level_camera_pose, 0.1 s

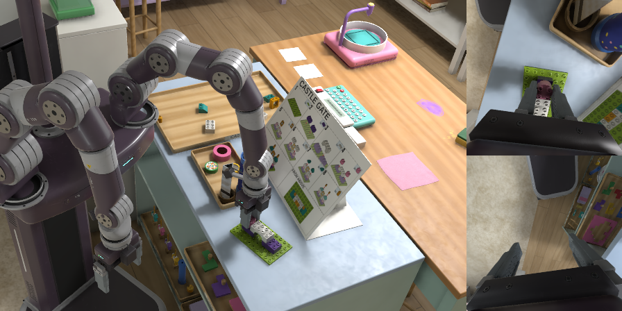R -183 1178 843, 0 100 0, 61 0 79, 94. L 143 1279 1117, 0 100 0, 73 0 68, 31. Base. Camera 1325, 5 68 73, 100 -7 0
R454794461500600500561500579094 L536820529500600500573500568031 B500500500

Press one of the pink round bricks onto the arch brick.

L536820529500600500573500568020
